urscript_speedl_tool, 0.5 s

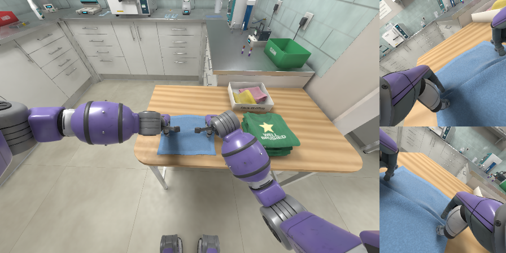R 86 493 355, -3 100 2, -1 -2 100, 10, tips 15 30 124, 15 66 125, 6 43 73, -10 40 66. L -104 493 358, 3 100 2, 1 2 -100, 11, tips 15 -29 124, 15 -66 126, 7 -43 71, -10 -40 66. Base. Head 0 52. Camera 1309, 0 78 62, 100 0 0

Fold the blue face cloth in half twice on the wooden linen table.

speedl(in_tool([0.000, 0.001, -0.002, 0.00, 0.00, 0.00]), a=5) # right
rq_move(255) # right
set_thumb([0.002, 0.042, -0.012]) # right
set_index([0.006, -0.033, -0.011]) # right
set_middle([0.000, 0.000, -0.005]) # right
set_ring([0.000, 0.000, -0.006]) # right
speedl(in_tool([0.002, -0.001, -0.001, 0.00, 0.00, 0.00]), a=5) # left
rq_move(255) # left
set_thumb([0.004, -0.041, -0.011]) # left
set_index([0.005, 0.031, -0.010]) # left
set_middle([0.000, 0.000, -0.001]) # left
set_ring([0.000, 0.000, -0.005]) # left
set_base([0.000, 0.000, 0.000])
set_head([0.00, 0.00])
